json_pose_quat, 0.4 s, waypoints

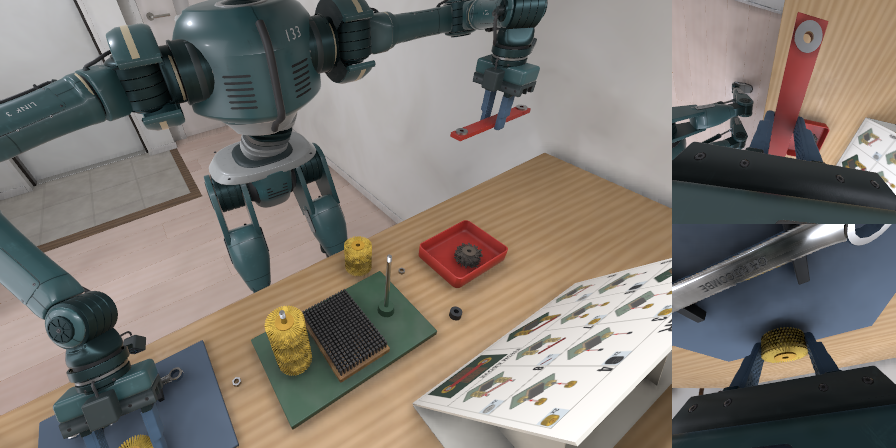R 534 -411 30, 60 -6 -80, 9 100 -1, 56. L 337 413 227, -1 0 -100, 100 6 -1, 28. Base. Camera 804 -205 571, -68 32 -66, 48 88 -6
{"right": {"position": [0.534, -0.411, 0.030], "rotation": [0.319, 0.044, 0.946, -0.019], "gripper": 0.056}, "left": {"position": [0.337, 0.413, 0.227], "rotation": [0.004, -0.686, -0.728, 0.001], "gripper": 0.028}, "base": [0.000, 0.000, 0.000]}

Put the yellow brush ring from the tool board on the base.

{"right": {"position": [0.550, -0.294, 0.128], "rotation": [0.320, -0.030, 0.947, 0.005], "gripper": 0.046}, "left": {"position": [0.337, 0.413, 0.228], "gripper": 0.000}}
